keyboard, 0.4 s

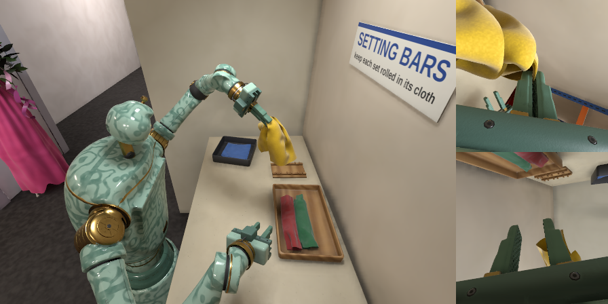R 73 575 420, 51 35 78, -86 15 49, 29. L 110 345 666, 66 54 -53, 32 -83 -45, 3. Base. Camera 786, -3 57 82, 100 5 0

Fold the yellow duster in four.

R> a1 L> a1 x2 B -81 -2 -0.2
